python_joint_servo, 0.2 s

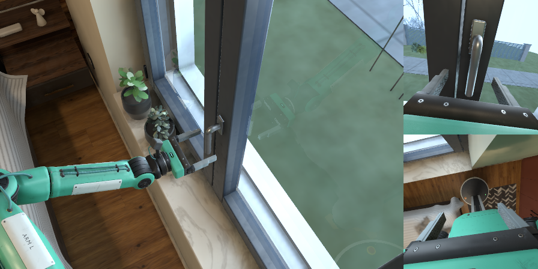R joints 147 16 -89 98 -34 97 -93, 350 29 1666, 0 -1 -100, 0 -100 1, 110. L joints 68 106 -96 110 93 27 -8, 546 636 1345, 100 -2 -2, -2 -100 -3, 92. Torso joints 931. Camera 265 122 2294, 26 49 -83, 88 -47 0
right.servo_j([2.560, 0.272, -1.547, 1.714, -0.597, 1.696, -1.620])
right.gripper.move(0.110)
left.servo_j([1.193, 1.859, -1.670, 1.919, 1.630, 0.476, -0.142])
left.gripper.move(0.092)
torso.move(0.931)

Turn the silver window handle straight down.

right.servo_j([2.561, 0.273, -1.547, 1.715, -0.597, 1.696, -1.620])
left.servo_j([1.165, 1.932, -1.690, 1.969, 1.567, 0.519, -0.093])
left.gripper.move(0.110)
